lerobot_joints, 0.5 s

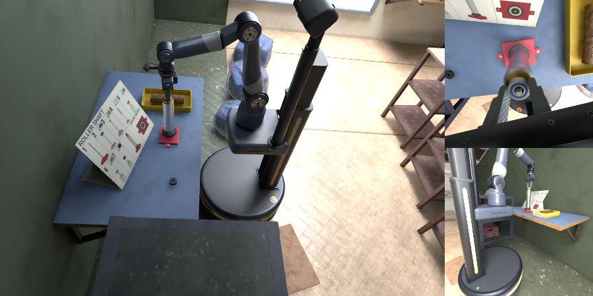R joints -6 21 83 0 76 -1, 477 45 998, -1 0 -100, 11 -99 0, 30. Torso joints 428. Base. Camera 402 1119 1938, -13 -63 -77, -99 7 11
{"j1.pos": -6.0, "j2.pos": 21.0, "j3.pos": 83.2, "j4.pos": 0.2, "j5.pos": 76.3, "j6.pos": -0.5, "grip.pos": 28, "t1.pos": 427.6, "forward.pos": 0.0, "left.pos": 0.0, "turn_left.pos": 0.0}

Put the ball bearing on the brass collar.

{"j1.pos": -6.0, "j2.pos": 21.2, "j3.pos": 84.1, "j4.pos": 0.2, "j5.pos": 75.1, "j6.pos": -0.4, "grip.pos": 42, "t1.pos": 427.6, "forward.pos": 0.1, "left.pos": 0.0, "turn_left.pos": 0.0}
